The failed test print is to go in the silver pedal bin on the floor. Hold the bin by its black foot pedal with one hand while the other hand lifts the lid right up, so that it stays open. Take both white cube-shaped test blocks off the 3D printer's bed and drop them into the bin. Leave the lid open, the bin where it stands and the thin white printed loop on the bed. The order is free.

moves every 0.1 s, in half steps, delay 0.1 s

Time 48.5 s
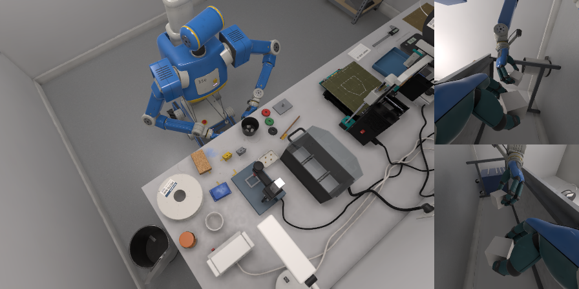C566 R505849397550566444586456524039t515516624i521570625m504571625e381827440 L538845426512565425575543550038t515481624i520430625m504427625e578795546

B517423469
B517422469
B516422469
B516423469
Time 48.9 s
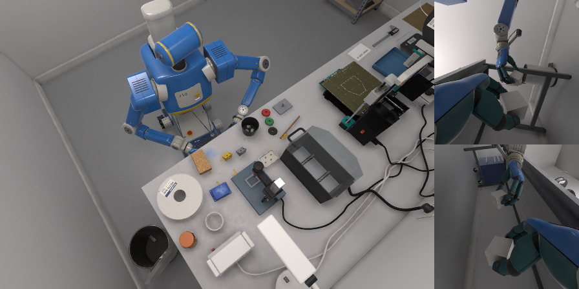C566 R472849371545566440588456517039t515516624i521570625m504571625e353827425 L507845397506566425580543543038t515481624i520430625m504427625e558795513

B516425469
B517425470
B516427471
B516429472
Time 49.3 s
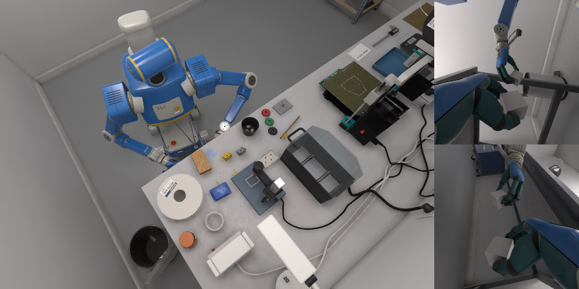C566 R438849348539566436589456509039t515516624i521570625m504571625e324827413 L475845372499566424583543536038t515481624i520430625m504427625e535795483

B515432472
B514435474
B514437475
B513441476
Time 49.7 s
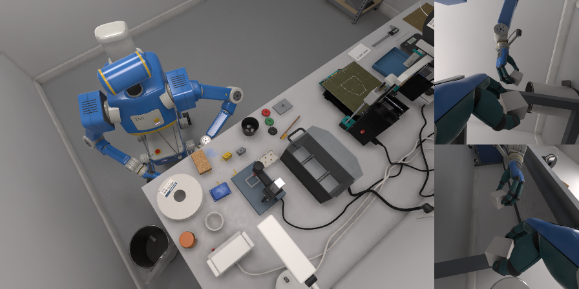C566 R405849331534566433590456502039t515516624i521570625m504571625e296827404 L444845351493566425586543529038t515481624i520430625m504427625e513795457

B513444477
B512448479
B511453481
B510458483
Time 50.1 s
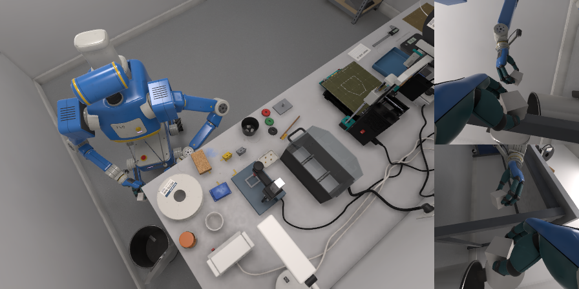C566 R377849318530566431590456496039t515516624i521570625m504571625e273827398 L417845336488566425587542524038t515481624i520430625m504427625e493795437

B509461484
B508466486
B506470488
B505476491
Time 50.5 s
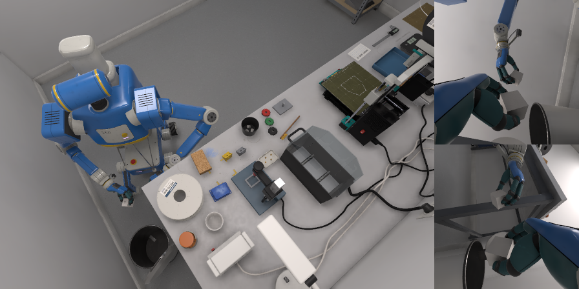C566 R357849310526566430589456492039t515516624i521570625m504571625e257827395 L397845326485566426588542519038t515481624i520430625m504427625e478795424

B504481493
B504487494
B503492496
hold
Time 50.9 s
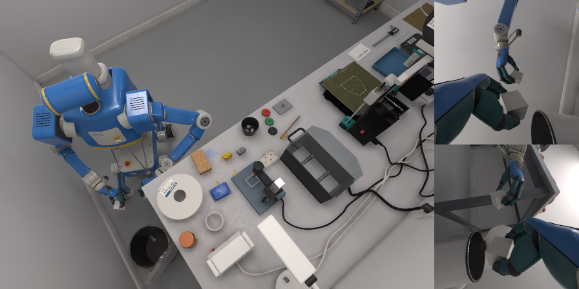C566 R346849307525566429589456490039t515516624i521570625m504571625e249827394 L387845322483566426589542517038t515481624i520430625m504427625e470795417

hold
Rt500519497i499488497m501493498
hold
hold
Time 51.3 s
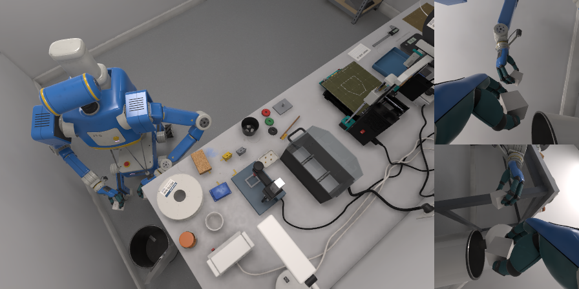C566 R345849307525566429589456489039t515516624i521570625m504571625e248827394 L387845322483566426589543517038t515481624i520430625m504427625e470795417

R512508484 L500496500500498498500
R527520466500500502500 L502496498501496496500
R545534442499502504500 L503496496501494494500
R555542429499502506500 L499498494501494492500
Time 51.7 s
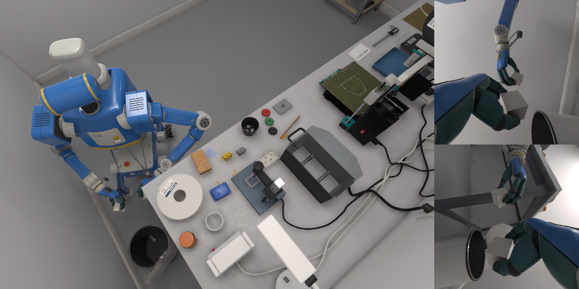C566 R348851304524566429589456489039t514516624i521570625m505571625e250829391 L387845321484566426589542518038t515481624i520430625m504427625e470794416

R562546418499500504500 L492500489501492492500
R565548414499498504500 L486502486501492490500
R563550414499498504500 L481506481502490488500
R565550416499498506500 L479506477502490486500
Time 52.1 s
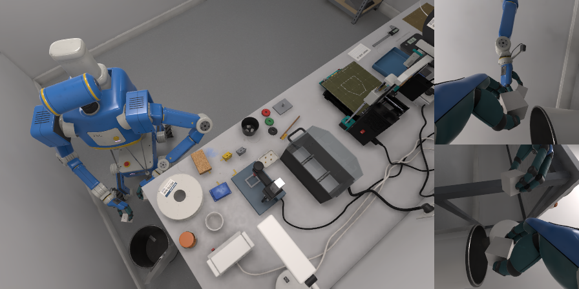C566 R359860288522567429591459489039t514516624i521570625m505571625e263833376 L386846319492567426590537523038t515481624i520430625m504427625e472793409

R563550416501500508500 L487504476502490488500
R563550414501500508500 L499500480503490490500
R560552418501498510500 L512496486503490492500
R556550421501498510500t502520497 L516492488503490494500
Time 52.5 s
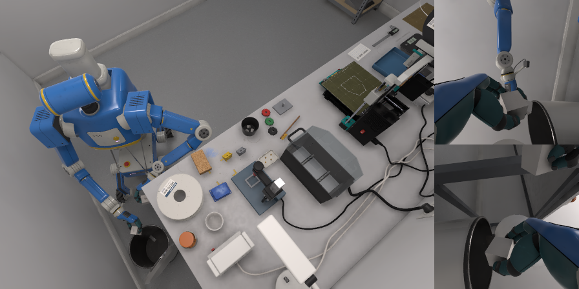C566 R371871272519568429592463490039t514516624i521570625m505571625e277832359 L385847315502568427591529530038t515481624i520430625m504427625e471793399

R544540436503500510500 L517492492503492496500
R533530454503500508500t502515498i500491498m500495499 L515492494502494498500
R518516476t500505499i500497499m500498499
Rt500499500i500501500m500501500
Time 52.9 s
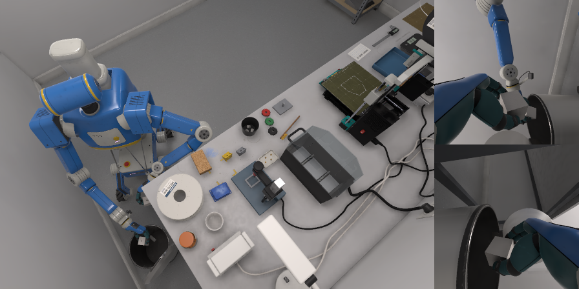C566 R380879259515570430595470490040t515516625i521570625m505571625e291825345 L388847313508570429590526535038t515481624i520430625m504427625e472790397

R498498500t499497500i500503500m500503500
Rt500495500i500505500m500505500
Rt500488500i500516500m500515500
Rt500493500i500513500m500512500
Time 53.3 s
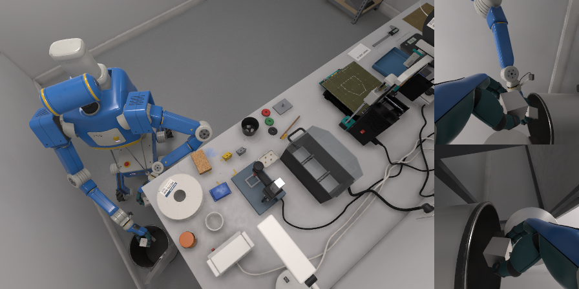C566 R381881257515570430595470490046t514513625i521574625m505574625e293824343 L389846313508570429590526536038t515481624i520430625m504427625e472790397

Rt501498500i500508500
hold
hold
hold
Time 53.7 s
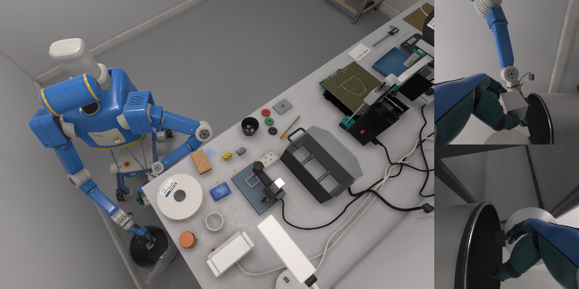C566 R381880257515570430595470490065t515506625i521586626m505586625e293824343 L389846313508570429590526536038t515481624i520430625m504427625e472790397

hold
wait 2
R486482512500502500500t500492500i500508500m499508500
R474466527500504500500
R454446542498506500500
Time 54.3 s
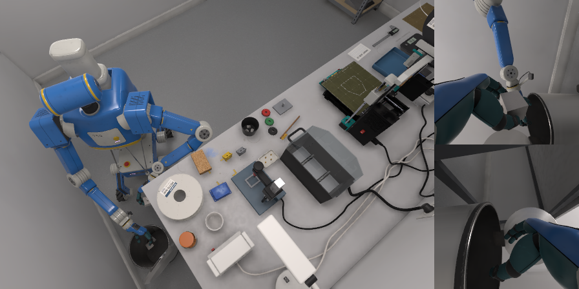C566 R380879259514570430595471490073t515503625i521591626m504590626e292825344 L389846313508570429590526536038t515481624i520430625m504427625e472790397

R442434550498508500500m500502500 L498498498
R429428557496510499500e441536588 L498508484500494500500
R425426558496510497500e443528591 L499520465500488500500
R421430557496510497500e443520585 L496534441500482500500
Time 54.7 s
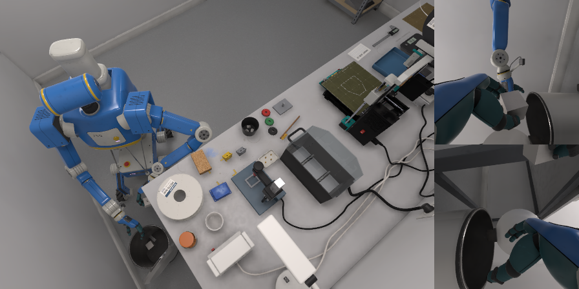C566 R369867268511569429594470485080t515499625i521594626m504594626e281831358 L389848311510570429589526538038t515481624i520430625m504427625e472791396

R419430555499510496500 L495546422498476500500e456560451
R417432557499510496500 L491554410498472500500e441572445
R417432555499510496500 L489556408498472498500
R418432553499508496500 L485556407496472497500
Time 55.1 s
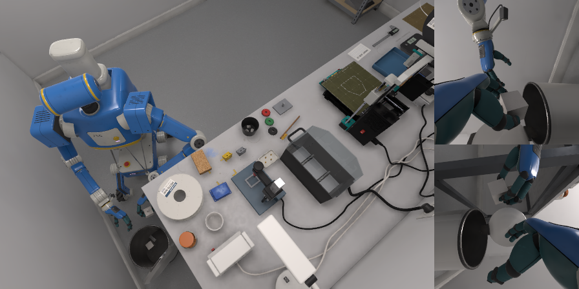C566 R353854279508568427592468479080t515499625i521594626m504594626e269834373 L388857296521569431582526551038t515481624i520430625m504427625e464802389

R422432547501508494500 L481556406496472497500
R440442538503506496500 L481558406498472500500
R458454528505504497500 L481556406498474500500
R478472515 L485554409500478500500e412536441
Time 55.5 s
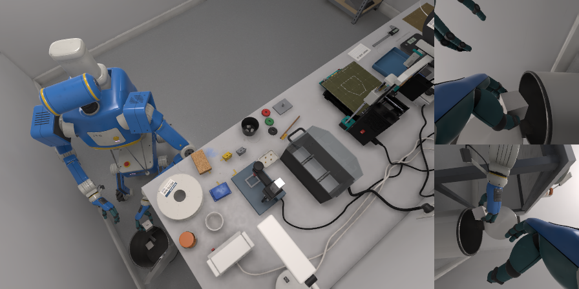C566 R340842288506569428590465475080t515499625i521594626m504594626e258832384 L385869278534568435571526565038t515481624i520430625m504427625e448816379

L486550415502480500500e418522440
R500496502 L492540430504484501500
L493530450504488503500t500486497i500507498m500506498
L498514473t500495499i500502499m500502499
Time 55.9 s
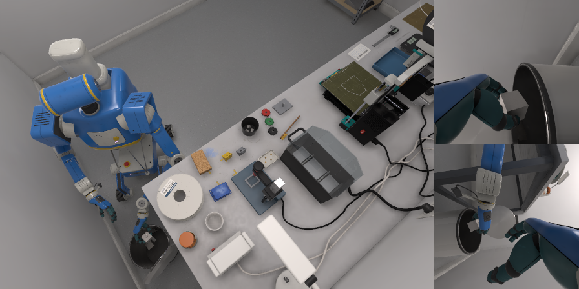C566 R338840289506570429590465474080t515499625i521594626m504594626e256831385 L383878263541569441563525574038t515481624i520430625m504427625e432821368

Lt500501500i500499500m500499500
Lt500503500i500496500m500497500
Lt500505500i500494500m500495500
Lt500513500i500483500m500487500
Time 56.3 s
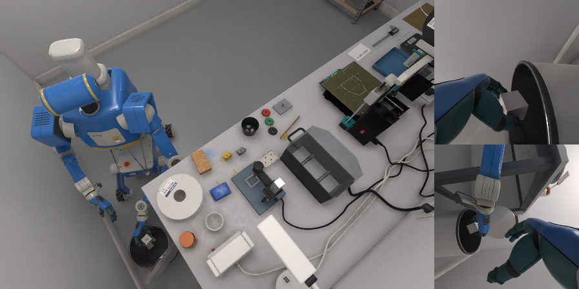C566 R338840289506570428590465474080t515499625i521594626m504594626e256831385 L383880260542570442561526575043t515484624i521427625m504425625e428821366

Lt500510500i500486500m500490500
Lt500504500i500492500
hold
hold
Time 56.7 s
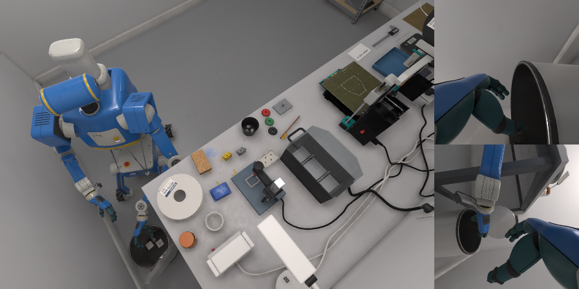C566 R338840289506570428590465474080t515499625i521594626m504594626e256831385 L383880261542570442561526575065t515494625i521413625m504414625e428821366

hold
hold
L493482517498500500500t500507500i500493500m500493500
L485466534496498499500t500513500i500489500m500487500
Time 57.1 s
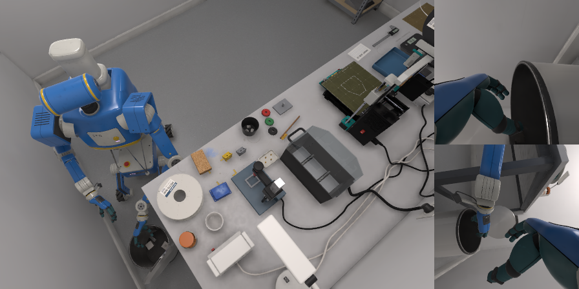C566 R338840289506570428590465474080t515499625i521594626m504594626e256831385 L383880261542570442561526575065t515493625i521413625m504414625e428821366

L479452562496496501500i500489500
L481444578496496501500
L484444595497496504500e538506556
L487446601
